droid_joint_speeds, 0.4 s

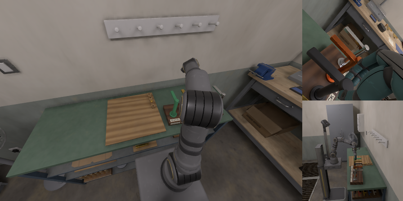R joints 3 11 -25 96 -33 63 78, 412 -274 251, -1 1 -100, -6 -100 -1, 18, tips 12 22 104, 17 54 105, 3 52 105. Torso joints 577. Base. Camera 16 138 688, 65 -18 -73, -26 -97 0

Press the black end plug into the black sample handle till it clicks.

[0.10, 0.06, -0.06, 0.09, 0.02, -0.19, -0.03, 0.96, 0.000, 0.000, 0.000, 0.000, 0.000, 0.000, 0.000, 0.000, 0.000, 0.000, 0.000, 0.000, 0.000]
